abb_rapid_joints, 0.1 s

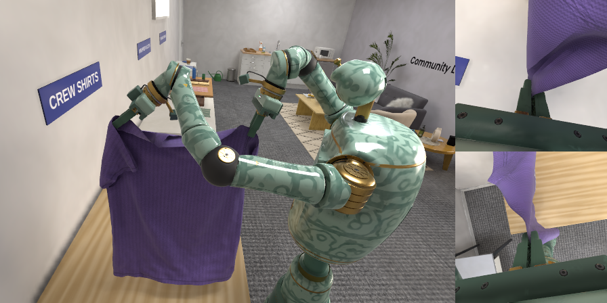R joints 136 -8 -89 83 150 -99 93, 308 151 1478, 26 15 -95, 50 -87 0, 3. L joints 98 32 -66 72 79 -119 -82, 650 324 1483, 65 42 -64, -53 85 1, 3. Torso joints 554. Base. Camera 124 849 1781, 30 -83 -46, -92 -39 9
T_ROB_R: MoveAbsJ [136.3,-7.9,-88.6,82.7,149.9,-98.7,93.0], vmax, fine, tool0;
T_ROB_R: g_MoveTo 2.5;
T_ROB_L: MoveAbsJ [98.1,31.5,-66.3,71.9,79.3,-118.6,-82.4], vmax, fine, tool0;
T_ROB_L: g_MoveTo 2.5;
Set_torso [554.5];
Set_base [0.0,0.0,0.0];

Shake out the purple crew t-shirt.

T_ROB_R: MoveAbsJ [136.2,-7.5,-88.6,83.0,150.0,-98.8,93.0], vmax, fine, tool0;
T_ROB_R: g_MoveTo 0.0;
T_ROB_L: MoveAbsJ [98.1,31.3,-66.4,71.9,79.3,-118.6,-82.3], vmax, fine, tool0;
T_ROB_L: g_MoveTo 0.7;
Set_base [0.0,0.4,0.0];
